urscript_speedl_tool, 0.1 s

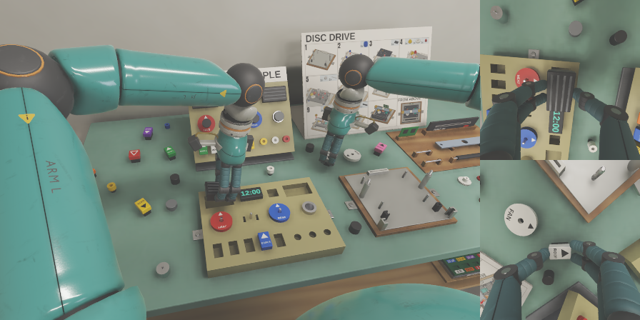R 252 488 570, -1 100 0, -50 0 -86, 29, tips 0 -24 145, 12 23 146, -12 23 147. L -34 449 413, -18 98 -10, -22 5 97, 36, tips 0 27 145, 12 -26 146, -12 -26 147. Base. Camera 1319, 1 67 74, 100 -1 0

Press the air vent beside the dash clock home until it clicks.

speedl(in_tool([0.000, 0.000, 0.000, 0.00, 0.00, 0.00]), a=5) # right
rq_move(225) # right
set_thumb([0.000, 0.000, 0.000]) # right
set_index([0.000, 0.000, 0.000]) # right
set_middle([0.000, 0.000, 0.000]) # right
speedl(in_tool([0.000, 0.000, 0.000, 0.00, 0.00, 0.00]), a=5) # left
rq_move(213) # left
set_thumb([0.000, 0.000, 0.000]) # left
set_index([0.000, 0.000, 0.000]) # left
set_middle([0.000, 0.000, 0.000]) # left
set_base([0.000, 0.000, 0.00])
